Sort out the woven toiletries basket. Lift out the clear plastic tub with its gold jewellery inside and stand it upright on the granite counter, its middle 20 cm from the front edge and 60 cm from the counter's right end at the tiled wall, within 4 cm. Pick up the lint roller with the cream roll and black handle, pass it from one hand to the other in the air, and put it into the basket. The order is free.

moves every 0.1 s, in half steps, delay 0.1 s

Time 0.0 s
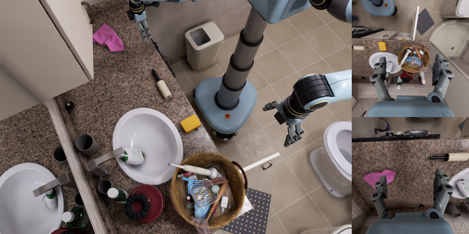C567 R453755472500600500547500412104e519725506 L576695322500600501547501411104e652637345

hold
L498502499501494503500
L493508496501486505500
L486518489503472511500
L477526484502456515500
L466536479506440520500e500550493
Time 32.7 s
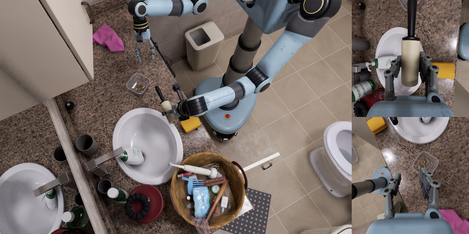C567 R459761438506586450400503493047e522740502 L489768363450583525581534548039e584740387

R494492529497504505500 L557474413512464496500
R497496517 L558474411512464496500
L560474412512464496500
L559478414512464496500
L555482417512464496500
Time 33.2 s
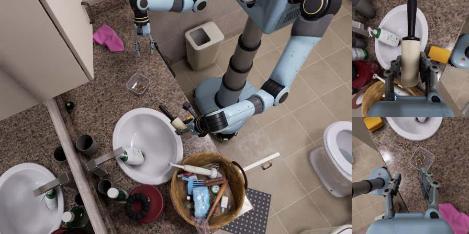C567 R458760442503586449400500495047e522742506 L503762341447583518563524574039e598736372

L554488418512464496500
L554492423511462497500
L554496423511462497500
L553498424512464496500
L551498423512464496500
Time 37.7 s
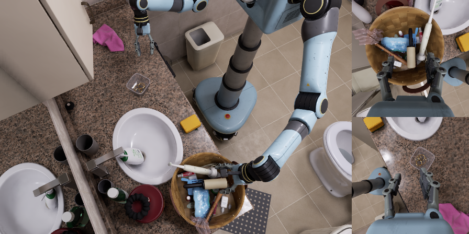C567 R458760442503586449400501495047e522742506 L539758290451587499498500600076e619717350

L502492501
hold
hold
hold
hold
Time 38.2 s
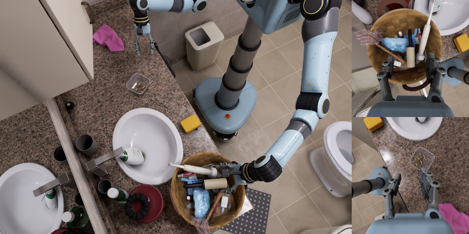C567 R458760442503586449400500495047e522742506 L539757290450587500499500600076e620716350

hold
hold
hold
hold
hold
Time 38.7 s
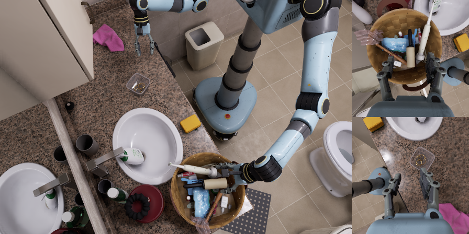C567 R458760442503586449400500495047e522742506 L539757290450587500499500600076e620716350

done
